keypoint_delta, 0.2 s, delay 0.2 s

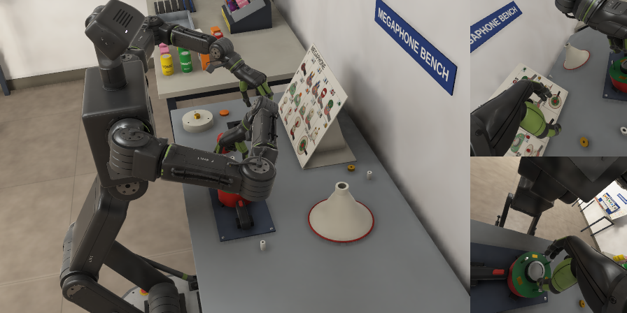R -92 1021 1358, -1 100 0, -97 -1 26, 51, tips 15 13 125, 24 80 126, 6 79 125, -10 40 66, -22 39 59. L -5 964 1605, 17 98 -13, -81 21 55, 60, tips 15 -9 124, 24 -84 126, 6 -84 125, -10 -41 66, -21 -39 59. Base. Camera 1163, -5 59 80, 100 8 0

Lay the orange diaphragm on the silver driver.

R515491447495503491501499529t500500500i500500500m500500500r500500500l500500500 L482518543497499505487506504t500499500i499500500m500501500r500501500l500500500 B500500500
